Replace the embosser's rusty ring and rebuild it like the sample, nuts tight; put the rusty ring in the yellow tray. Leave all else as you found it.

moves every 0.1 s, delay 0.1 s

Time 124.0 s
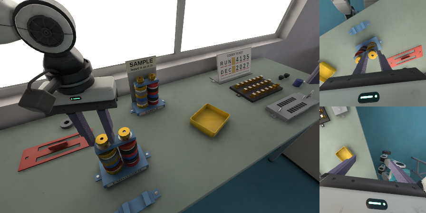C542 R587541298500600500502500400128e629508245 L463578306500600500400500497039e397497273 E496541

L500500499500557500500e496512506
L500500500500558500500
L500500500500558500500e497511505
L500501500500557500500
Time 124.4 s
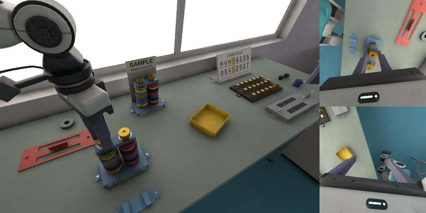C542 R587542298500600500502500400128e629509245 L463578306500600500441500581039e394504276 E496541

L500501500500557500500e498510504
L500500500500558500500
L500499500501558500500
L500500500501557500500e499510504
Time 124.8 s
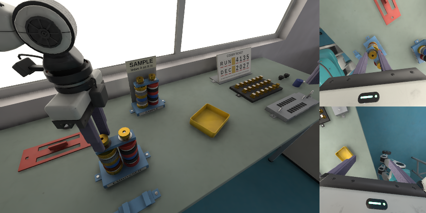C542 R587542298500600500502500400128e629508245 L463578306500600500513500599039e394508278 E496541

L500501500500557500500
L500500500500557500500e499508503
L500500500500557500500
L500500500500558500500
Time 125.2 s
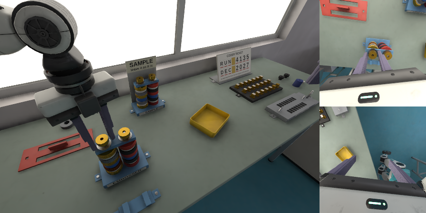C542 R587542298500600500502500400128e629508245 L463578306500600500583500555039e393512279 E496541

L500500500500558500500e500508503
L500500500500557500500
L500500500500557500500
L500501500500558500500e499507502
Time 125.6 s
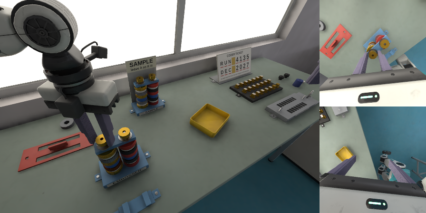C542 R587542298500600500502500400128e629508245 L463578306500600500596500472039e393516281 E496541

L500500500500558500500
L500500500500546500481
L500500500500524500500
hold
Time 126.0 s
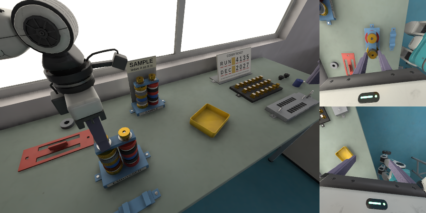C542 R587542298500600500502500400128e629508245 L463578306500600500543500410039e393520282 E496541

hold
hold
hold
hold
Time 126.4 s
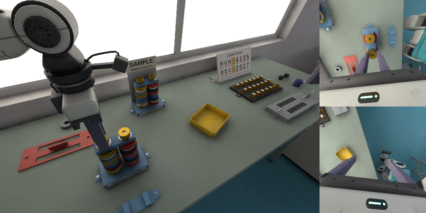C542 R587542298500600500502500400128e629508245 L463578306500600500541500409031e393520282 E496541

hold
L500500500500476500500e499495498
L500500500500452500500
L500500500500443500500e500491497
L500500500500443500500
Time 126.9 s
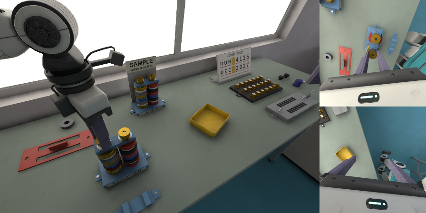C542 R587542298500600500502500400128e629508245 L463578306500600500577500437031e393519281 E496541

L500499500500443500500e500490496
L500499500500442500500
L500499500500442500500
L500499500500442500500e501489496
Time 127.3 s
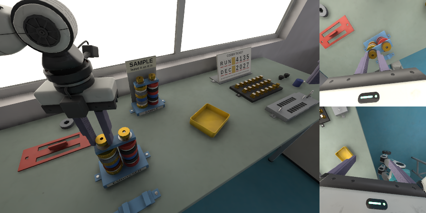C542 R587542298500600500502500400128e629508245 L463578306500600500598500518031e393515280 E496541

L500499500500442500500
L499499500500443500500e502488496
L499499500500443500500
L499499500500442500500
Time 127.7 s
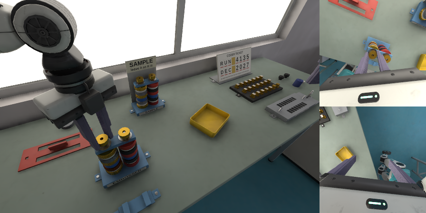C542 R587542298500600500502500400128e629509245 L463578306500600500551500586031e393510278 E496541

L499499500500442500500e504488496
L499498500500443500500
L499498500500443500500e504487495
L499498500500442501500
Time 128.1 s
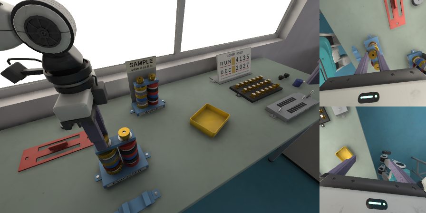C542 R587542298500600500502500400128e629508245 L463578306500600500467500595031e394506277 E496541

L499498500500442500500e505487495
L499498500500443500500
L499498500500443500500e506485494
L499498500500442500500
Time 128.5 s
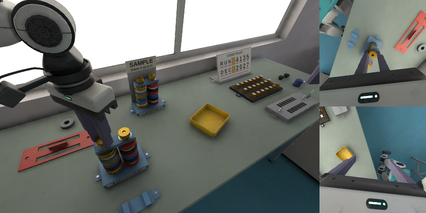C542 R587542298500600500502500400128e629508245 L463578306500600500407500537031e395501274 E496541

L500498500500442500500e507485493
L500498500500442500500
L500497500500443500500e508484492
L500497500500443500500
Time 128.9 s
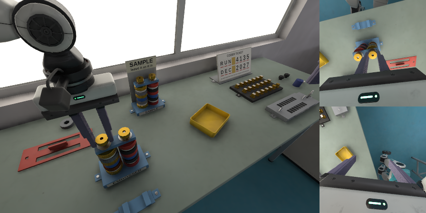C542 R587542298500600500502500400128e629508245 L463578306500600500412500453031e398494272 E496541

L500497500500442500500e510483491
L500497500500442500500
L500497500500443500500e512482490
L500497500500444500500
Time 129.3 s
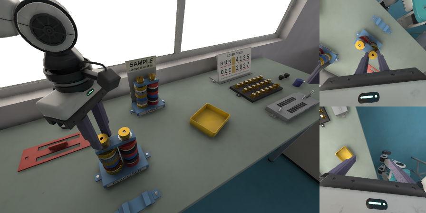C542 R587541298500600500502500400128e629508245 L463578306500600500479500402031e403487268 E496541

L500497500500448500500
L500499498499453500500e528473484
L500500499500464500500e542465477
L500499501501482500500
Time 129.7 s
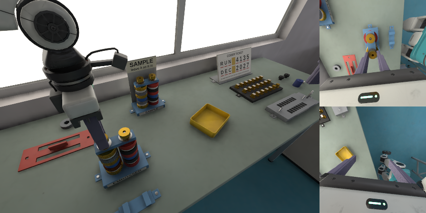C542 R587542298500600500502500400128e629509245 L464577305500600499551499414031e411479263 E496541

Le510493494
L499500500500500500500
hold
hold
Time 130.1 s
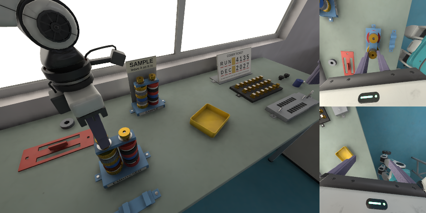C542 R587542298500600500502500400128e629508245 L463577306500600500559500419031e418473258 E496541

L500491500e493502499
L498483500500504500500e485504497
L491482500500515500500e471512501
L484487501499527500500e457526508
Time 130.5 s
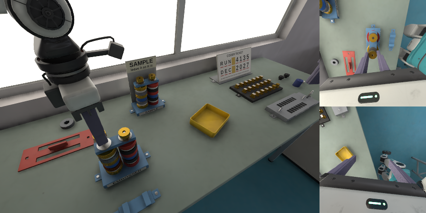C542 R587542298500600500502500400128e629509245 L463572306500600500554500416031e415473258 E496541

L475495503499541500500e450537511
L469503504500551500500e451541508
L468508503500556500500e459539504
L470511502500557501500e469533500
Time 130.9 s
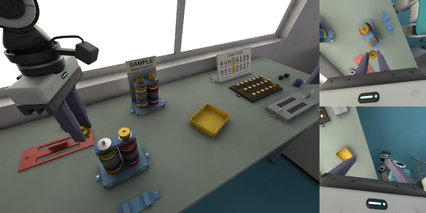C542 R587542298500600500502500400128e629509245 L451571307501600500492500400031e395488262 E496541

L476518502500557501500e478527500
L482524502500557500500e483524501
L486529501500557500500e486524503
L487531501500557500500e489523503
